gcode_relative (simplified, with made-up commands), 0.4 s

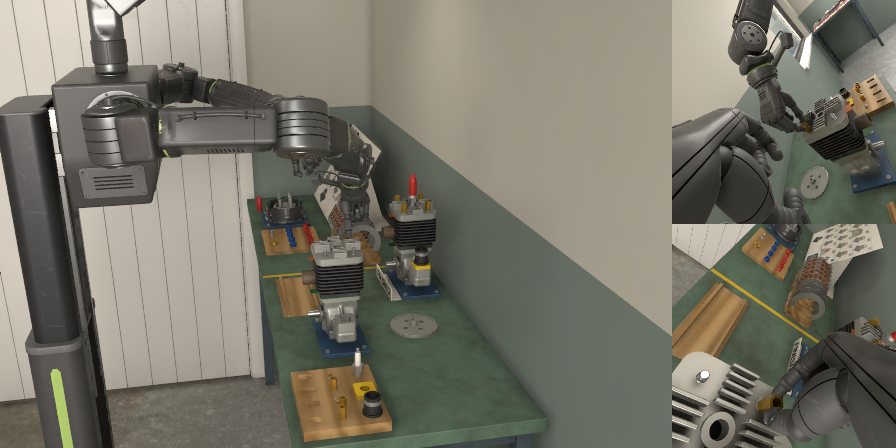R 515 36 236, -3 -15 -99, 23 96 -16, 3, tips 12 27 104, 14 48 105, 5 37 56, -8 34 51, -17 33 46. L 447 228 313, 12 -29 -95, -35 88 -31, 18, tips 14 -18 90, 14 -60 91, 5 -36 62, -8 -34 55, -18 -32 50. Base. Camera 230 -1392 776, 17 93 -34, 98 -18 -2

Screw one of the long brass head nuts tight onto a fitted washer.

T1 G91 G1 X0.0 Y-0.8 Z-0.2 A0.3 B0.1 C-42.8 S0.0
T1 M100 (thumb) 1.4 2.5 -1.1
T1 M100 (index) 0.1 -1.1 -0.6
T1 M100 (middle) 0.0 0.1 -2.4
T1 M100 (ring) 0.1 0.9 -2.1
T1 M100 (little) -0.3 0.6 -1.7
T2 G91 G1 X0.2 Y0.4 Z-0.2 A0.0 B0.0 C0.0 S18.3
